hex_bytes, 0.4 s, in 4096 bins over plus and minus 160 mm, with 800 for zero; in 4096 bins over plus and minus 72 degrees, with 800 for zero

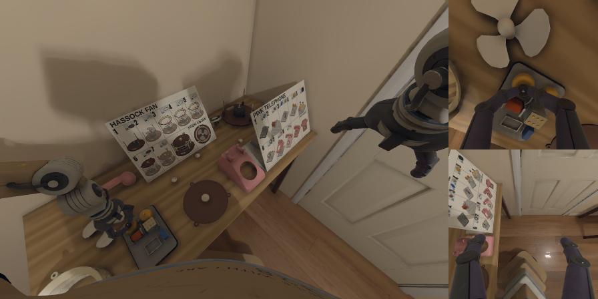R 297 240 205, 40 85 34, 64 0 -77, 126, tips 0 -74 146, 0 74 147. L -348 609 160, 1 100 0, 24 0 97, 13, tips 0 15 144, 0 -14 145. Base. Camera 1460, 0 77 64, 100 0 0

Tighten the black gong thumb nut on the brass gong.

8008087FF8008008000008008008008008008007FD7FC7FD800800800FFF8007CE7D38008377BA800800800
